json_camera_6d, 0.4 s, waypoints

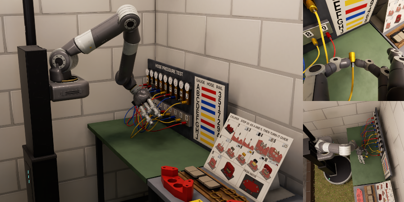R 36 77 2205, 67 74 4, -17 21 -96, 9, tips 0 -20 159, 30 99 175, 0 13 160, -30 97 176. Base. Camera 830, -1 -97 -26
{"arm": {"position": [0.036, 0.077, 2.205], "rotation": [0.723, -0.637, -0.268, -0.170, 0.212, -0.962], "gripper": 0.009, "thumb": [0.000, -0.020, 0.159], "index": [0.030, 0.099, 0.175], "middle": [0.000, 0.013, 0.160], "ring": [-0.030, 0.097, 0.176]}, "base": [0.000, 0.000, 0.000]}

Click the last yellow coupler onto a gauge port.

{"arm": {"position": [0.049, 0.024, 2.259], "rotation": [0.722, -0.688, -0.077, 0.125, 0.239, -0.963], "gripper": 0.000, "thumb": [0.000, 0.001, 0.145], "index": [0.030, 0.095, 0.176], "middle": [0.000, -0.016, 0.141], "ring": [-0.030, 0.095, 0.177]}, "base": [0.000, 0.000, 0.000]}
